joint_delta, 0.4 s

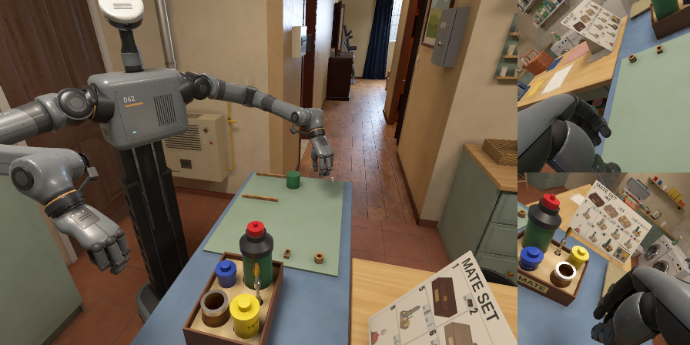R joints 24 83 -28 117 71 -52 21, 577 -319 244, 1 0 -100, 94 34 1, 5, tips 16 36 124, 24 58 125, 6 58 125, -13 40 66. L joints -7 72 -1 102 82 -50 -18, 517 473 138, 1 0 -100, -92 40 -1, 34, tips 17 -22 124, 26 -72 124, 6 -72 125, -13 -41 66. Torso joints 800. Base. Camera 1105 -381 663, -66 59 -46, 68 73 -4

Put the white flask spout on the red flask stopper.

R501500500500500499500501t500500500i500500500m500500500r500500500 L490487526348549512414501t500500500i500500500m500500500r500500500 B500500500
